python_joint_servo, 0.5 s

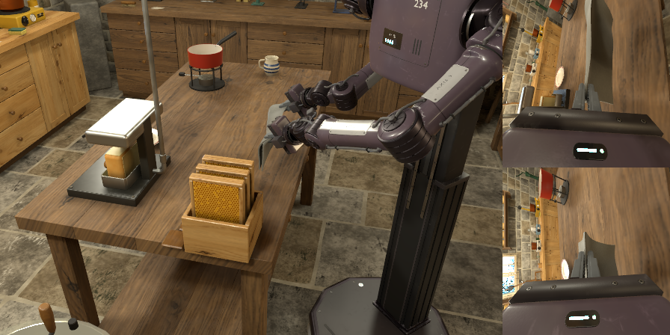R joints -59 2 4 122 63 -27 -80, 130 -495 992, 15 -84 -52, -42 43 -80, 5. L joints 51 -3 -108 77 -4 -10 -11, 300 -324 992, 4 -87 -49, -42 43 -80, 5. Torso joints 927. Camera 1003 752 1681, -43 -73 -53, -86 51 0
right.servo_j([-1.028, 0.027, 0.075, 2.137, 1.101, -0.471, -1.394])
right.gripper.move(0.005)
left.servo_j([0.885, -0.048, -1.886, 1.350, -0.070, -0.176, -0.191])
left.gripper.move(0.005)
torso.move(0.927)

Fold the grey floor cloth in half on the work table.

right.servo_j([-0.866, -0.093, 0.106, 2.073, 1.237, -0.419, -1.602])
right.gripper.move(0.000)
left.servo_j([0.885, -0.043, -1.884, 1.359, -0.067, -0.211, -0.189])
left.gripper.move(0.003)
